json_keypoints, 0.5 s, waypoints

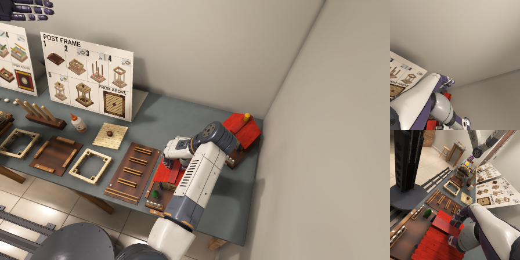R 542 -341 136, -6 2 -100, -22 97 4, 20, tips 15 28 124, 24 63 125, 6 64 125, -10 43 56, -22 42 51. L 546 36 543, 18 -98 1, -93 -17 33, 96, tips 15 12 123, 21 -106 124, 4 -106 125, -13 -107 122, -28 -104 102. Base. Camera 328 -521 766, 49 26 -83, 51 -86 3
{"right": {"points": [549.2, -344.3, 255.7, 546.1, -361.0, 135.2, 537.2, -321.7, 136.8], "thumb": [14.7, 28.2, 124.1], "index": [24.1, 62.7, 125.3], "middle": [5.9, 64.3, 125.1], "ring": [-10.0, 42.8, 55.9], "little": [-22.0, 41.6, 51.1]}, "left": {"points": [524.5, 154.4, 540.8, 492.6, 26.7, 561.8, 600.3, 46.1, 523.3], "thumb": [15.0, 12.0, 123.1], "index": [21.1, -105.6, 124.2], "middle": [4.0, -106.2, 125.3], "ring": [-12.6, -106.9, 121.5], "little": [-28.1, -104.4, 102.2]}, "base": [0.0, 0.0, 0.000]}

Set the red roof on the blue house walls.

{"right": {"points": [546.4, -345.7, 247.1, 541.2, -354.6, 126.9, 535.6, -329.0, 128.1], "thumb": [15.2, 35.9, 121.9], "index": [23.2, 57.0, 123.5], "middle": [6.5, 61.8, 123.7], "ring": [-10.3, 42.2, 56.0], "little": [-21.4, 41.2, 51.1]}, "left": {"points": [524.8, 154.7, 540.6, 492.9, 27.0, 561.6, 600.6, 46.4, 523.1]}, "base": [0.0, -0.2, 0.000]}
